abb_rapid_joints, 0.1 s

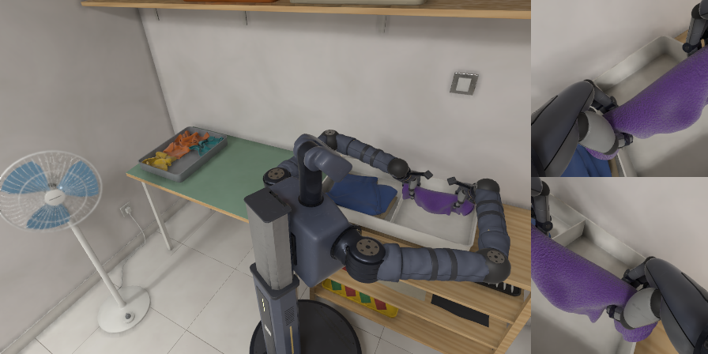R joints 88 43 -82 80 95 -54 6, 654 -157 925, -4 20 -98, 84 54 7, 13, tips 17 32 124, 21 60 125, 4 59 125, -12 55 122, -27 56 109. L joints 96 16 -93 98 53 -87 106, 585 -17 925, 13 -16 -98, -94 -34 -6, 15, tips 14 -24 126, 21 -55 126, 4 -54 127, -13 -48 122, -28 -49 109. Torso joints 581. Base. Camera -452 -640 1880, 38 70 -60, 84 -54 -9
T_ROB_R: MoveAbsJ [87.9,43.0,-82.4,80.3,95.0,-53.8,5.7], vmax, fine, tool0;
T_ROB_R: g_MoveTo 12.7;
T_ROB_R: Set_thumb [17.3,31.8,124.4];
T_ROB_R: Set_index [21.1,59.9,125.5];
T_ROB_R: Set_middle [3.5,59.2,125.2];
T_ROB_R: Set_ring [-12.4,54.9,122.2];
T_ROB_R: Set_little [-27.1,56.3,109.3];
T_ROB_L: MoveAbsJ [95.9,16.1,-92.6,97.5,53.4,-87.1,106.3], vmax, fine, tool0;
T_ROB_L: g_MoveTo 15.3;
T_ROB_L: Set_thumb [14.0,-24.1,125.7];
T_ROB_L: Set_index [21.4,-54.7,126.5];
T_ROB_L: Set_middle [3.7,-54.2,126.6];
T_ROB_L: Set_ring [-13.2,-48.2,122.4];
T_ROB_L: Set_little [-27.7,-49.3,109.5];
Set_torso [581.1];
Set_base [0.0,0.0,0.0];

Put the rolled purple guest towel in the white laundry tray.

T_ROB_R: MoveAbsJ [87.7,42.8,-82.6,80.1,94.6,-53.8,5.5], vmax, fine, tool0;
T_ROB_R: g_MoveTo 0.2;
T_ROB_R: Set_thumb [15.8,39.9,122.6];
T_ROB_R: Set_index [20.9,54.7,123.9];
T_ROB_R: Set_middle [3.7,57.7,124.7];
T_ROB_R: Set_ring [-12.0,53.5,121.3];
T_ROB_R: Set_little [-27.1,56.2,109.3];
T_ROB_L: MoveAbsJ [95.4,15.4,-92.9,97.0,52.8,-87.0,106.5], vmax, fine, tool0;
T_ROB_L: g_MoveTo 0.7;
T_ROB_L: Set_thumb [15.0,-32.6,124.3];
T_ROB_L: Set_index [20.8,-49.3,124.7];
T_ROB_L: Set_middle [3.7,-51.8,124.8];
T_ROB_L: Set_ring [-12.8,-47.0,121.8];
T_ROB_L: Set_little [-27.6,-49.3,109.5];
